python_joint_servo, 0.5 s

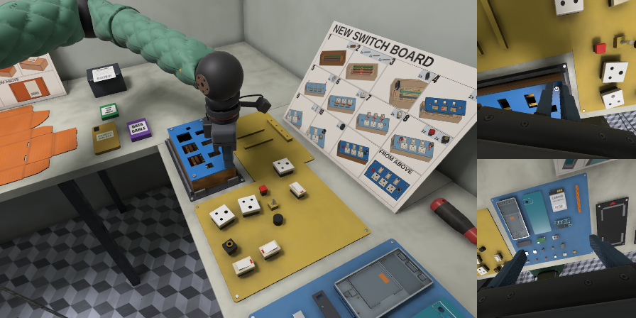R joints 93 60 -83 114 -86 97 -126, 703 -315 233, 0 0 -100, 0 -100 0, 110. L joints 82 55 -92 125 -99 86 -134, 617 205 60, 0 0 -100, -43 -91 0, 14. Torso joints 615. Base. Camera 459 -242 489, 28 69 -67, 90 -42 -6
right.servo_j([1.614, 1.047, -1.452, 1.982, -1.493, 1.701, -2.199])
right.gripper.move(0.110)
left.servo_j([1.436, 0.956, -1.599, 2.184, -1.723, 1.500, -2.346])
left.gripper.move(0.014)
torso.move(0.615)
base.move(0.000, 0.000, 0.000)

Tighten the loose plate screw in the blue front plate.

left.servo_j([1.395, 0.955, -1.553, 2.184, -1.731, 1.526, -1.246])
